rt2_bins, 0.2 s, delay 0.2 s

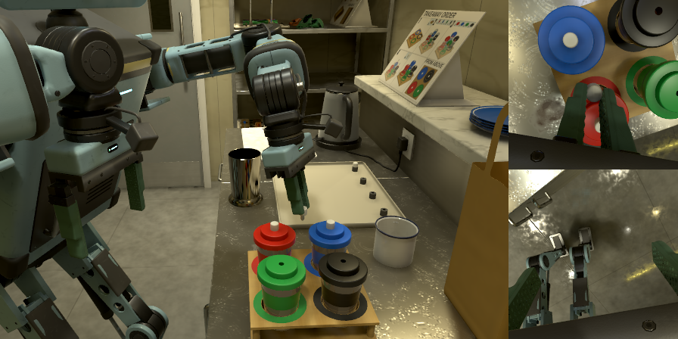R 339 -242 254, 0 0 -100, 0 -100 0, 110. L 540 18 177, 24 -5 -97, -19 -98 0, 14. Base. Camera 662 -598 517, -30 87 -40, 95 32 -1

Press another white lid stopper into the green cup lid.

0 128 128 128 128 128 128 0 123 97 131 128 128 124 235 128 128 128
